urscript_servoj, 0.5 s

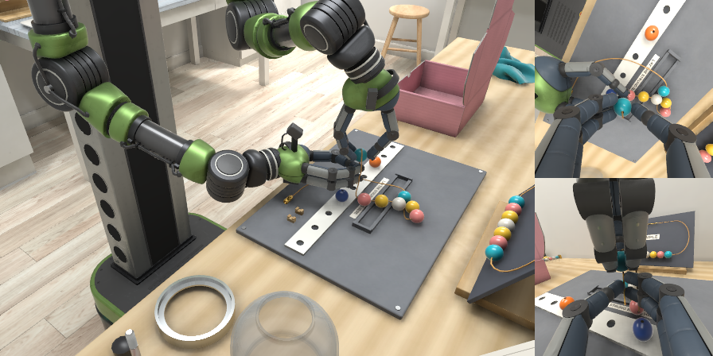R joints -13 -7 79 103 -53 -22, 558 7 64, 91 41 0, 41 -91 0, 0, tips 0 -8 146, 12 8 147, -12 7 147. L joints -30 18 94 -33 -88 -128, 566 11 107, 0 0 -100, 88 47 0, 17, tips 0 17 145, 12 -16 146, -12 -16 147. Torso joints 648. Base. Camera 824 -615 523, -49 65 -59, 80 60 0
servoj([-0.2350, -0.1141, 1.3844, 1.8030, -0.9210, -0.3781]) # right
rq_move(255) # right
set_thumb([0.000, -0.008, 0.146]) # right
set_index([0.012, 0.008, 0.147]) # right
set_middle([-0.012, 0.007, 0.147]) # right
servoj([-0.5229, 0.3217, 1.6397, -0.5777, -1.5426, -2.2357]) # left
rq_move(221) # left
set_thumb([0.000, 0.017, 0.145]) # left
set_index([0.012, -0.016, 0.146]) # left
set_middle([-0.012, -0.016, 0.147]) # left
set_torso([0.648])
set_base([0.000, 0.000, 0.0000])

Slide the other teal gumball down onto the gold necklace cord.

servoj([-0.2094, -0.1033, 1.3743, 1.7909, -0.9446, -0.3704]) # right
set_thumb([0.000, 0.002, 0.141]) # right
set_index([0.012, 0.002, 0.144]) # right
set_middle([-0.012, 0.000, 0.143]) # right
servoj([-0.5291, 0.3501, 1.6223, -0.5801, -1.5550, -2.2371]) # left
rq_move(251) # left
set_thumb([0.000, 0.014, 0.144]) # left
set_index([0.012, -0.014, 0.145]) # left
set_middle([-0.012, -0.012, 0.146]) # left
set_base([0.000, 0.000, -0.0001])
